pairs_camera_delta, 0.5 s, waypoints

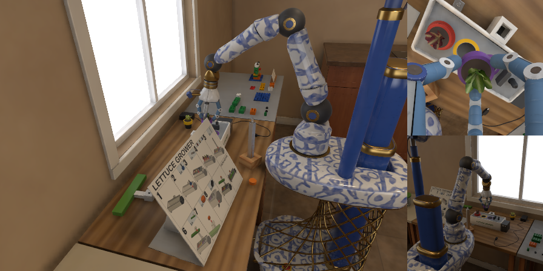R 14 -77 1258, -10 87 49, 23 -46 86, 44, tips 0 -28 146, 26 15 146, -27 16 147. Base. Camera 757, -4 -86 -52

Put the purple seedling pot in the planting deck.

position x=+29 y=+4 z=+53 rotation rx=+0.4 ry=+3.3 rz=+1.8 grip=-14 thumb thumb_x=+0 thumb_y=+10 thumb_z=-4 index index_x=-13 index_y=-8 index_z=-5 middle middle_x=+14 middle_y=-10 middle_z=-5 | base forward=+0 left=+0 turn_left=+0.0
